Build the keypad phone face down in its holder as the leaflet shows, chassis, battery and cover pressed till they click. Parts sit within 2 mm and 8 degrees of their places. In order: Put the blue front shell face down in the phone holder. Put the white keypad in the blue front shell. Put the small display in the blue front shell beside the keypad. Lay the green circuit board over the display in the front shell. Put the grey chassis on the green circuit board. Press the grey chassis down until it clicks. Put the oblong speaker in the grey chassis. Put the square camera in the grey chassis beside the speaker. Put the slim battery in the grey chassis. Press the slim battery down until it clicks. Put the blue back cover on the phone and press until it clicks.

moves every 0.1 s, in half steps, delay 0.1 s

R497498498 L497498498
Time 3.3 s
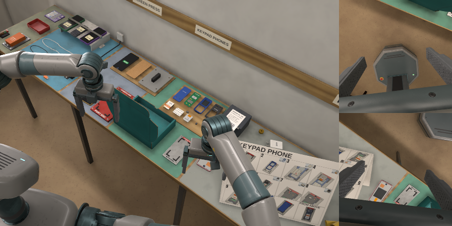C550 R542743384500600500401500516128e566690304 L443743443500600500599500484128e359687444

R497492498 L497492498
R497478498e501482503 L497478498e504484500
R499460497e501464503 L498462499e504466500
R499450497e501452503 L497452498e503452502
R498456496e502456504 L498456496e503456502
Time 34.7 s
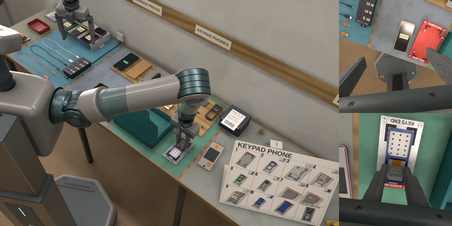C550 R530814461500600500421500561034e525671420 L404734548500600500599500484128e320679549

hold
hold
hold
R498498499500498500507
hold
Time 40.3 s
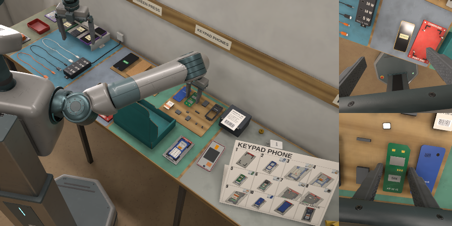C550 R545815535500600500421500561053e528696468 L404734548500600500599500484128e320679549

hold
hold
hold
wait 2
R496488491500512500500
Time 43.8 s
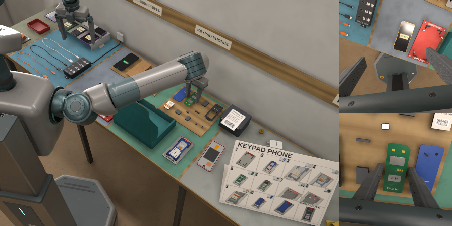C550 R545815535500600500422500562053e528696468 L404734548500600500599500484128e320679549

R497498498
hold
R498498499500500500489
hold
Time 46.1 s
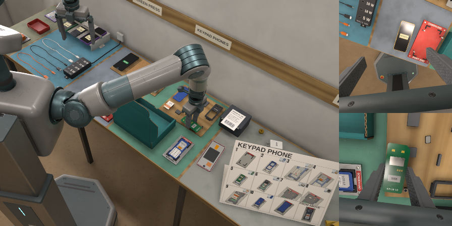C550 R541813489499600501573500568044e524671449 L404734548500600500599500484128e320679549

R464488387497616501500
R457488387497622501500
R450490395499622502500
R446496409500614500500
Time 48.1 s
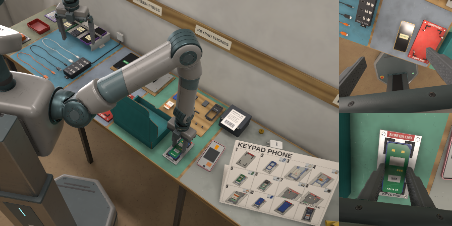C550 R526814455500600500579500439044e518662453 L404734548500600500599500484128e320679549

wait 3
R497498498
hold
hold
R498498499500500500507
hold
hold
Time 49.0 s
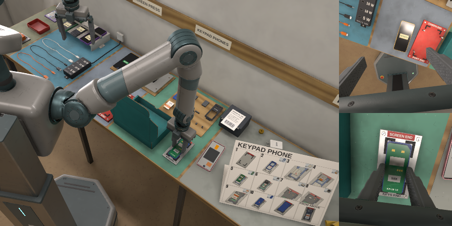C550 R526814455500600500579500439051e518662453 L404734548500600500599500484128e320679549

hold
R497490498
R497478498
R497474498
R498480499
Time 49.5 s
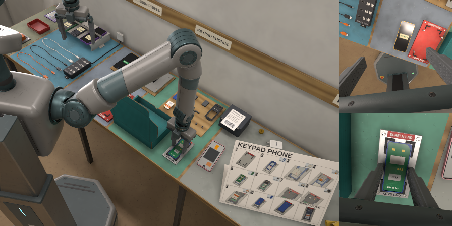C550 R526813455499600500579500439051e518661453 L404734548500600500599501484128e320679549

hold
hold
hold
hold
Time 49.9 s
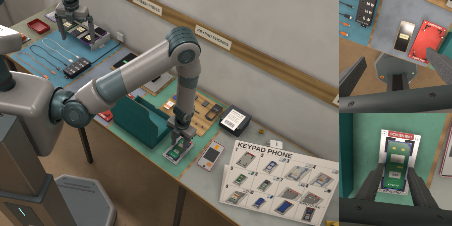C550 R526811455500600500579500439051e517659452 L404734548500600500599500484128e320679549

R504486505501500498506
R513474514
R533466540
R551464564
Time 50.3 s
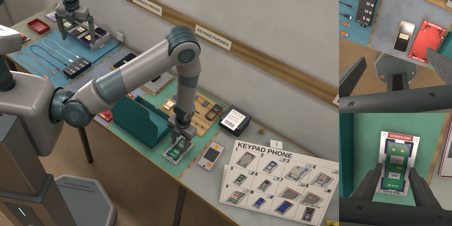C550 R527810456500600500579500439057e516658452 L404734548500600500599501484128e320679549

R567468583
R578474593
R580484597
R581488600500500500500
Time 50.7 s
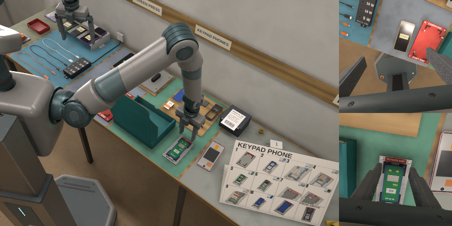C550 R537804469500600500579500439057e514656453 L404734548500600500599500484128e320679549

R581492600
R581496600
R582502598
R580506597
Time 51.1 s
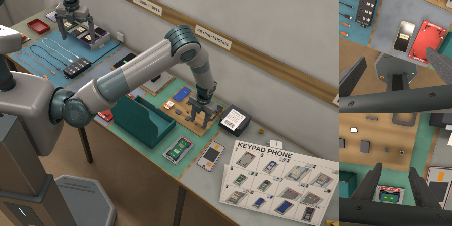C550 R551803487499600499579500439057e517663459 L404734548500600500599500484128e320679549

R573512589e523574548
R564516577e519572548
R545520554
R528518532
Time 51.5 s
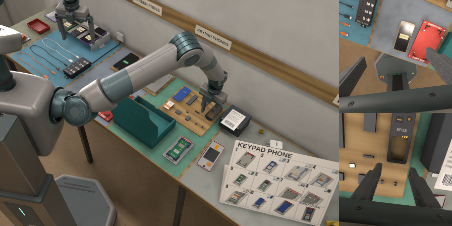C550 R564806503499600499579500439057e521674466 L404734548500600500599500484128e320679549

R511512513
hold
hold
hold
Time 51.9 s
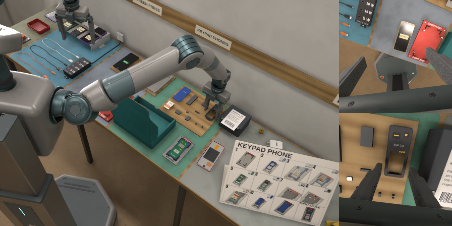C550 R568808507500600500579500439057e522680469 L404734548500600500599500484128e320679549

hold
R498510499
R498524499
R498530499
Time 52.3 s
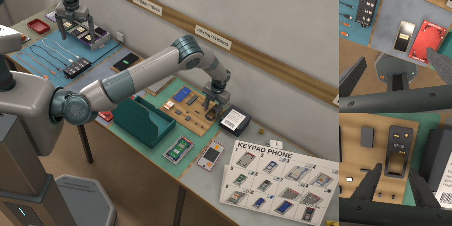C550 R568809508500600500579500439057e522680469 L404734548500600500599500484128e320679549

R498528499
hold
R497506498
hold
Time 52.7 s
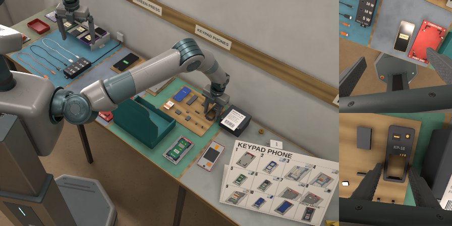C550 R568814508500600500579500439057e523684470 L404734548500600500599501484128e320679549

hold
R497496498500500500489
hold
hold
hold
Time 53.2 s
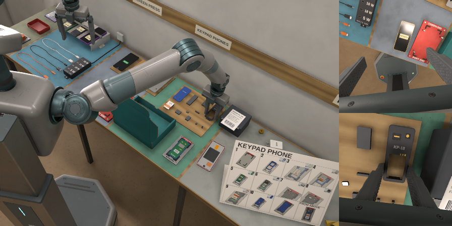C550 R568814508500600500579500439048e523684470 L404734548500600500599500484128e320679549

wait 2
R492488491
R483480481
R461476459
R442476436
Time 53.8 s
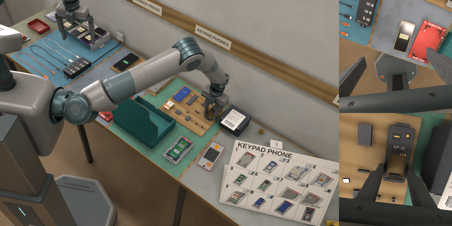C550 R567813506500600500579500439048e523682469 L404735548499600500599501484128e320679549

R425484417
R420490410
R418496406
R419498404
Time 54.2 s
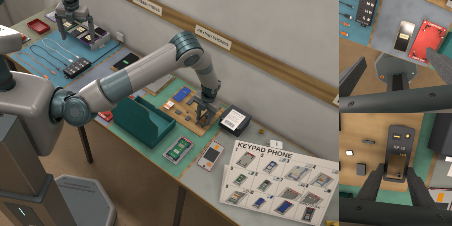C550 R555810492500600500579500439048e521671463 L404734548500600500599500484128e320679549

R420498403
R422498404
R423496402
R423496402
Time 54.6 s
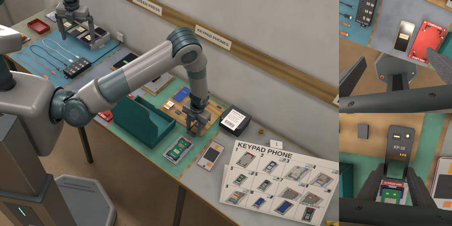C550 R542811476500600500579500439048e518664458 L404734548499600500599500484128e320679549

R423496402
R423498402
R428500410
R437506422
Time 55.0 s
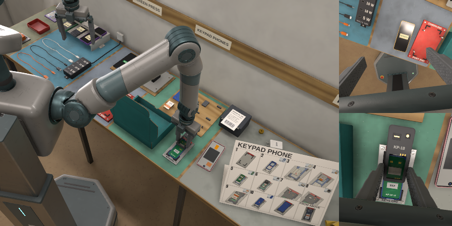C550 R531810461500600500579500439048e516659453 L404734548500600500599500484128e320679549

R454510443
R470514464
R485510482
hold
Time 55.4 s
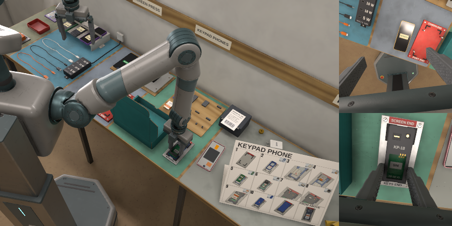C550 R522813450500600500579500439048e517660451 L404734548500600500599500484128e320679549

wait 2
R498498499
R498502499500498500500
R498506499
R498508499
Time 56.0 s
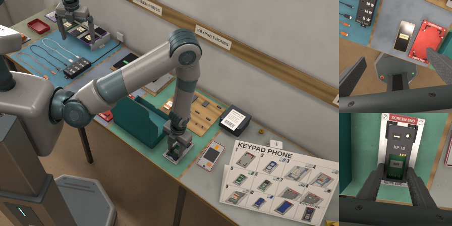C550 R521813450500600500579500439048e518661452 L404734548500600500599500484128e320679549

hold
hold
hold
R498502499500500500490
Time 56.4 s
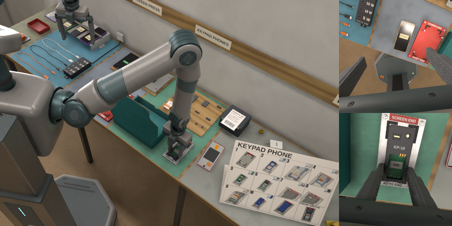C550 R521814450500600500580500439048e518662452 L404734548500600500599500484128e320679549

R498504499
R497512498
R497520498
R498526496
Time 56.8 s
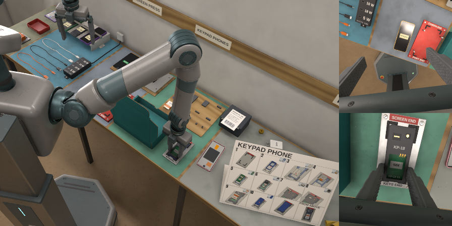C550 R521814450501600500580500439047e519662452 L404734548500600500599500484128e320679549

R498532496
R498534496
R498532496
R498518496
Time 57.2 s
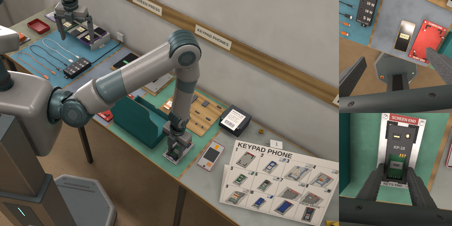C550 R521814450501600500580499439047e519663452 L403734548500600500599500484128e320679549

R498504496
R498500496
hold
hold
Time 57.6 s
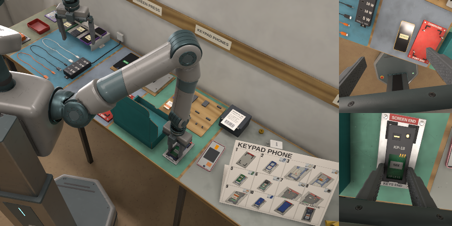C550 R521814450500600500580500439047e519662452 L405735548499600500599501484128e320679549

hold
hold
R498498499
hold
hold
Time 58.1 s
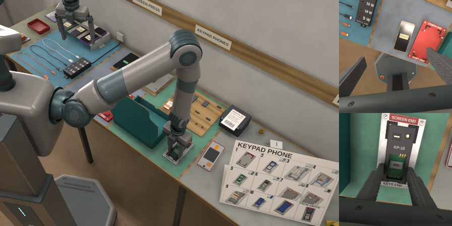C550 R521814450500600500580500439047e519662452 L404734548500600500599500484128e320679549

hold
R497498498501500498510
R497498498501500498508
hold
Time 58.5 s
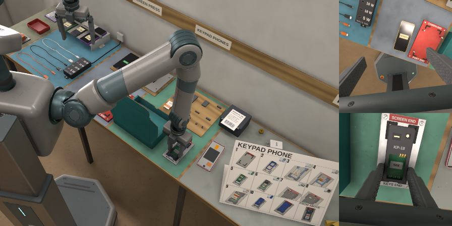C550 R521814450500600500580500439057e518662452 L404734548500600500599500484128e320679549

hold
hold
R499490497
R499480497
R498478499
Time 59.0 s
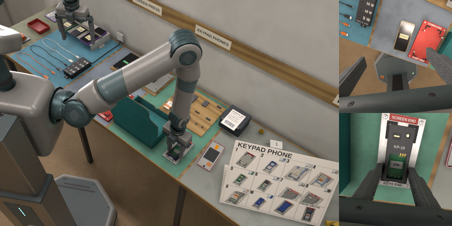C550 R521814449500600500580500439055e518662452 L404734548500600500599500484128e320679549

hold
hold
hold
R498498499
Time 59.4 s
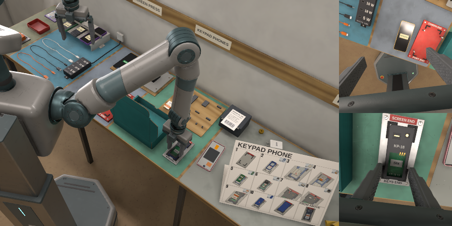C550 R521812450500600500580500439055e517659451 L404734548500600500599500484128e320679549

hold
R497498498500500500460
R497498498500500500460
R498498499500500500460
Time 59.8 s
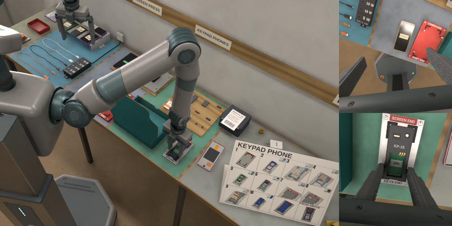C550 R521812450500600500580500439034e517659451 L404734548500600500599500484128e320679549

R499498497500500500488
hold
hold
R507500511
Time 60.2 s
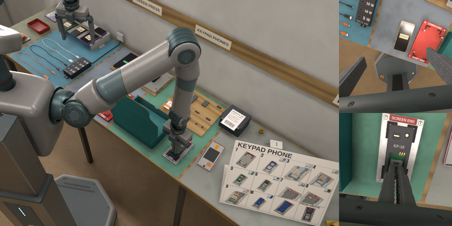C550 R521812449500600500580500439005e517659451 L404734548500600500599500484128e320679549

R532504541
R546512561
R536520549
R516524523
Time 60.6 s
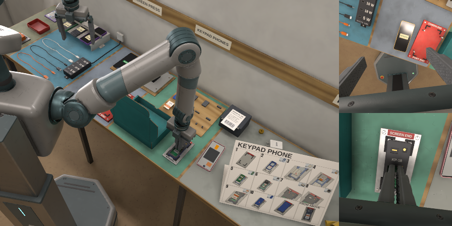C550 R526813455500600500580500440005e517660453 L404734548500600500599500484128e320679549

R507528511
R507532508
R508532507
R507528508
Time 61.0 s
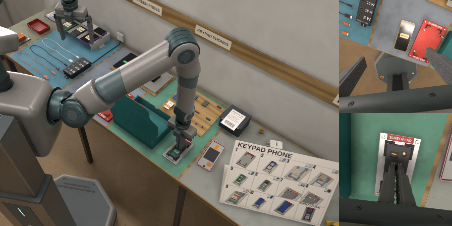C550 R527813457500600499579499439004e518662455 L403734548500600500599500484128e320679549

R507514508
R507500508
R507486508
R507476508
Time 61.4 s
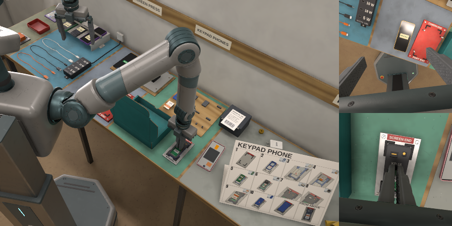C550 R527813457500600499580499439004e518662455 L404735548500600500599500484128e320679549

hold
hold
R496490495
hold
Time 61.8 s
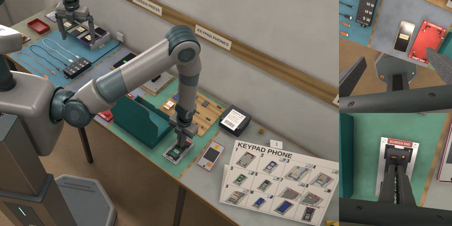C550 R528810458500600500580500440005e516659453 L404734548500600500599500484128e320679549

hold
R500488507500500500518
R502474520500498500500
R507464552500494500500
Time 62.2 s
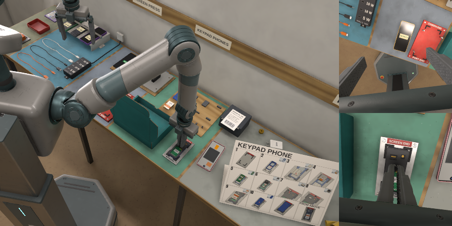C550 R528810458500600500580500439007e516658453 L404734548499600500599501484128e320679549

R512462583500492500500
R517470610500490500500
R521478623500488500500
R523488629502488501500
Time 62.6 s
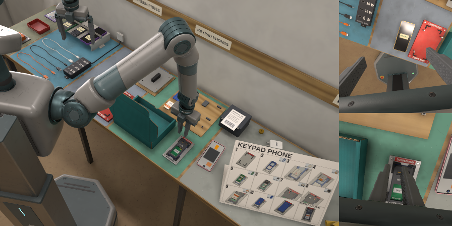C550 R530804473500600499582500443023e512655457 L404734548500600500599500484128e320679549

R524494630502488501500
R524500630502488501500
R522506626503488499500
R520512618503488499500
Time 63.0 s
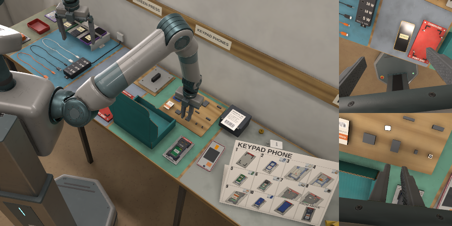C550 R535803496499600499586500450023e510658468 L404734548500600500599501484128e320679549

R517518602501490498500
R512522572
R507522543
R502514517503498499500
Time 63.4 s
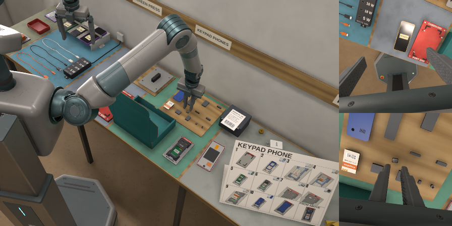C550 R538807512500600499589500454023e510665478 L404734548500600500599500484128e320679549

hold
hold
hold
hold
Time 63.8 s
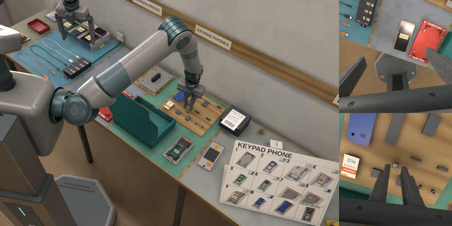C550 R538808514500600500589500455023e511667479 L404734548500600500599500484128e320678549

R498516499
R498534499
R499544497
R501540498
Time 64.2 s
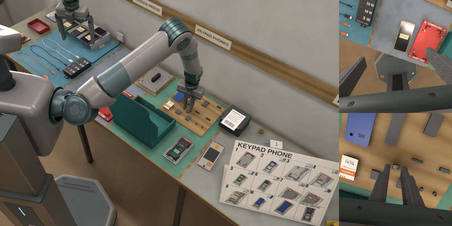C550 R538812514500600500589500455023e512669480 L404734548500600500599500484128e320679549

R500524500
hold
R497500498
hold
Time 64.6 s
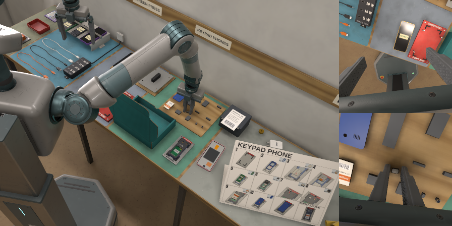C550 R538817514500600500589500455023e513674482 L404734548500600500599500484128e320679549

hold
R498498499500500500489
hold
hold
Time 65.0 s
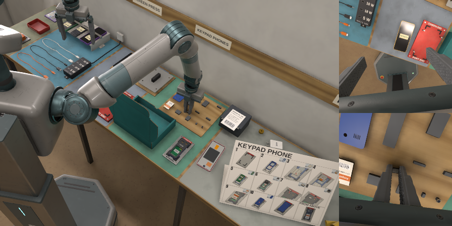C550 R538817514500600500589500455014e513674482 L404734548500600500599500484128e320679549

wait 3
R497484494
R496470484
R491454456500504500500
R485448426500508500500
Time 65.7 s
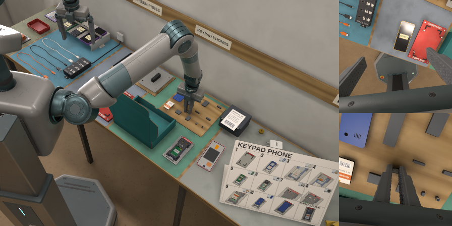C550 R538815513500600500589500455014e513672481 L404735548500600500599501484128e320679549

R479454400500512500500
R478464386500512500500
R478476379500514500500
R477486376500514500500
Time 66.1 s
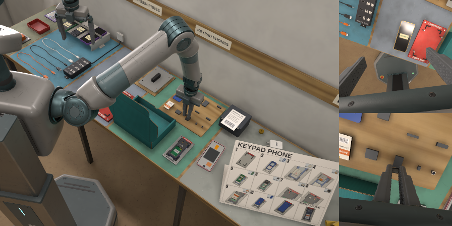C550 R536807499500600501587500450014e512662471 L404734548500600500599500484128e320679549

R477496376497514501500
R476504378497514501500
R479514388497512501500
R481524406500510500500
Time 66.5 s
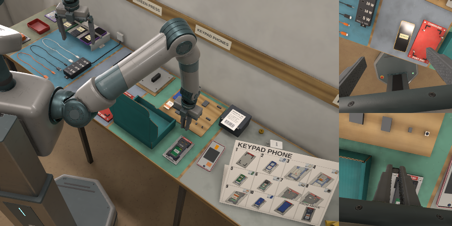C550 R532806478500600501582500443014e513657460 L404734548500600500599500484128e320679549

R487528435
R491526460498504499500
R496516484498502499500
hold
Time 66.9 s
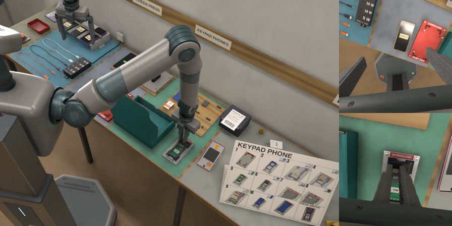C550 R530810465500600501580501439014e516660455 L404734548500600500599500484128e320679549

R497500498
hold
hold
R498500499
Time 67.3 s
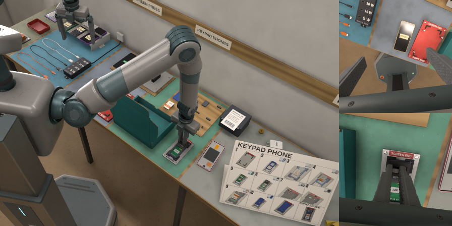C550 R530812464500600500579500439014e517661456 L404735548500600500599500484128e320679549

R498502499
R498504499
R498504499
hold
